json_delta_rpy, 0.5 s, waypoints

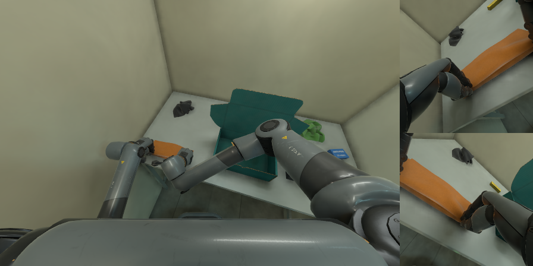R 410 83 24, 0 0 -100, 95 -30 0, 0, tips 17 38 124, 24 50 125, 6 49 125, -13 48 121. L 467 270 25, 0 -1 -100, -96 29 -1, 0, tips 17 -37 124, 24 -50 125, 6 -49 124, -13 -48 121. Base. Head 0 54. Camera 123 0 684, 58 0 -81, 0 -100 0

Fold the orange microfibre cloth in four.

{"right": {"position": {"x": -4.8, "y": 0.8, "z": 0.5}, "grip": 0.09, "thumb": {"thumb_x": 0.2, "thumb_y": -3.8, "thumb_z": 0.0}, "index": {"index_x": 0.8, "index_y": 9.2, "index_z": -0.2}, "middle": {"middle_x": 0.0, "middle_y": 10.7, "middle_z": -0.6}, "ring": {"ring_x": -0.9, "ring_y": 10.4, "ring_z": -0.1}}, "left": {"position": {"x": -4.6, "y": 1.9, "z": 0.6}, "rotation": {"roll": 0.1, "pitch": 0.0, "yaw": 0.0}, "grip": 0.09, "thumb": {"thumb_x": 0.4, "thumb_y": 1.9, "thumb_z": -0.7}, "index": {"index_x": 0.8, "index_y": -10.4, "index_z": -0.4}, "middle": {"middle_x": 0.0, "middle_y": -10.9, "middle_z": 0.2}, "ring": {"ring_x": -1.0, "ring_y": -10.6, "ring_z": 0.3}}}
